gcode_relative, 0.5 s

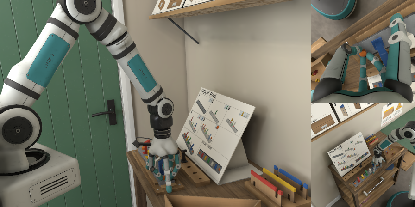R 492 -115 44, 0 0 -100, 91 -42 0, 17, tips 0 -17 147, 93 -30 144, 10 13 147, -10 13 147, -93 -30 144. Base. Camera -217 -756 548, 71 66 -24, 67 -74 -7

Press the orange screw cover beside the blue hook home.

G91 G1 X6.0 Y-3.4 Z14.5 A0.0 B0.0 C0.0 S25.9
M100 (thumb) 0.0 -4.6 0.1
M100 (index) 6.1 -2.1 -3.1
M100 (middle) 3.6 3.2 0.0
M100 (ring) -3.5 3.2 -0.1
M100 (little) -6.1 -2.1 -3.1
